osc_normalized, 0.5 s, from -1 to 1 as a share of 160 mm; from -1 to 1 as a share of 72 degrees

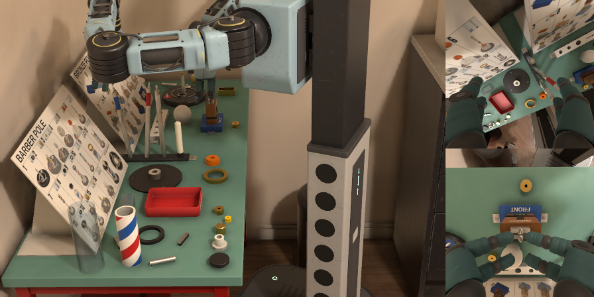R 388 -172 93, 0 0 -100, -42 91 0, 14, tips 19 -15 109, 19 15 109, -19 15 109, -19 -15 109. L 472 161 282, 0 0 -100, -10 -100 0, 112, tips 19 66 131, 19 -66 131, -19 -66 131, -19 66 131. Base. Camera -556 1457 906, 43 -77 -47, -89 -46 -5

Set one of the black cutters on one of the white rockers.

[-0.001, 0.000, 0.019, 0.000, 0.000, 0.000, 0.75, 0.000, 0.000, 0.000, 0.000, 0.000, 0.000, 0.000, 0.000, 0.000, 0.000, 0.000, 0.000, 0.000, 0.000, 0.000, 0.000, 0.000, 0.000, -1.00, 0.000, 0.000, 0.000, 0.000, 0.000, 0.000, 0.000, 0.000, 0.000, 0.000, 0.000, 0.000, 0.000, 0.000, 0.000]
